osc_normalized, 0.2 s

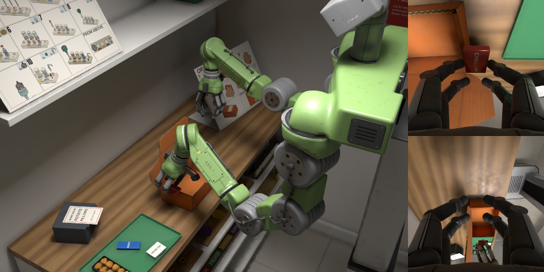R 587 -275 1073, -4 13 -99, -100 1 4, 24, tips 19 -20 147, 18 20 147, -18 20 147, -18 -20 147. L 569 65 974, 38 -3 -93, 10 99 0, 36, tips 18 26 147, 18 -26 147, -18 -18 145, -18 19 145. Base. Camera -94 1002 1961, 40 -72 -57, -87 -48 0

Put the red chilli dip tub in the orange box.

[0.002, 0.001, -0.001, 0.000, 0.000, 0.000, 0.62, 0.000, 0.000, 0.000, 0.000, 0.000, 0.000, 0.000, 0.000, 0.000, 0.000, 0.000, 0.000, -0.033, -0.241, 0.020, 0.011, -0.001, 0.039, 0.67, 0.000, 0.000, 0.000, 0.000, 0.000, 0.000, 0.000, 0.000, 0.000, 0.000, 0.000, 0.000, 0.000, 0.000, 0.000]
